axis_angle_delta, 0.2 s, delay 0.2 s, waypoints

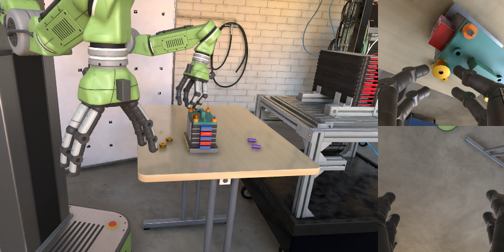R 410 -423 885, 0 0 -100, 61 79 0, 126, tips 18 -74 147, 18 74 147, -18 74 147, -18 -74 147. L 454 124 837, -18 -22 -96, 77 -64 0, 33, tips 19 24 146, 18 -25 147, -18 -24 147, -18 24 147. Base. Camera 606 -846 1099, -14 93 -33, 98 17 5

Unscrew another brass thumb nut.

right position: 0.0 -0.1 0.1; rotation: -0.11 0.29 0.95 0.6
left position: 0.1 0.0 0.0; rotation: 0.17 0.07 0.98 0.5; gripper: 2.2; thumb: 0.0 -0.6 0.0; index: 0.0 0.7 0.0; middle: 0.0 0.6 0.0; ring: 0.0 -0.6 0.0
base: 0.0 0.0 0.0
